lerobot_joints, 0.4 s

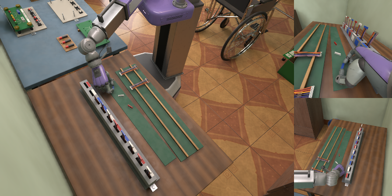R joints -34 77 136 48 -65 -44, 488 482 803, -43 19 -88, 33 94 3, 7, tips 18 29 104, 18 66 105, 6 36 86, -8 31 78, -18 32 70. Torso joints 607. Base. Camera 651 1084 1593, -30 -50 -81, -90 43 7
{"j1.pos": -33.8, "j2.pos": 77.1, "j3.pos": 136.4, "j4.pos": 48.2, "j5.pos": -65.0, "j6.pos": -44.2, "grip.pos": 7, "thumb_x.pos": 17.8, "thumb_y.pos": 29.5, "thumb_z.pos": 103.5, "index_x.pos": 18.0, "index_y.pos": 65.9, "index_z.pos": 104.6, "middle_x.pos": 6.2, "middle_y.pos": 36.3, "middle_z.pos": 86.1, "ring_x.pos": -8.5, "ring_y.pos": 31.2, "ring_z.pos": 77.9, "little_x.pos": -18.3, "little_y.pos": 32.2, "little_z.pos": 69.7, "t1.pos": 607.0, "forward.pos": 0.0, "left.pos": 0.0, "turn_left.pos": 0.0}

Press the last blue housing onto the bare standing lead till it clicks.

{"j1.pos": -33.8, "j2.pos": 77.1, "j3.pos": 136.4, "j4.pos": 48.2, "j5.pos": -65.0, "j6.pos": -44.2, "grip.pos": 4, "thumb_x.pos": 17.8, "thumb_y.pos": 30.8, "thumb_z.pos": 103.6, "index_x.pos": 18.0, "index_y.pos": 63.5, "index_z.pos": 104.8, "middle_x.pos": 6.2, "middle_y.pos": 36.5, "middle_z.pos": 87.2, "ring_x.pos": -9.5, "ring_y.pos": 31.2, "ring_z.pos": 78.0, "little_x.pos": -18.2, "little_y.pos": 32.2, "little_z.pos": 71.2, "t1.pos": 606.9, "forward.pos": 0.0, "left.pos": 0.2, "turn_left.pos": 0.0}
